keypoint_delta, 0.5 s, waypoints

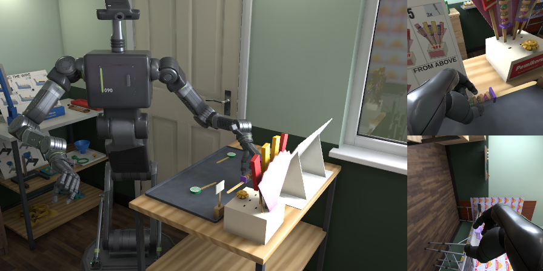R -468 655 1117, -15 67 -73, 93 -15 -33, 22, tips 15 21 125, 15 73 126, 6 43 74, -10 40 66, -21 39 60. L 197 704 1429, -28 87 -41, -81 2 59, 11, tips 15 -30 124, 15 -69 125, 7 -44 70, -10 -41 62, -22 -39 56. Base. Camera 789, 1 35 94, 100 -2 0

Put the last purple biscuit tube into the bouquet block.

R500500500504500498495501501t500499500i500500500m500500500l500500500 L382403412575529543544522546t500498500i500504499m500500501r500500500l500500500 B500500500
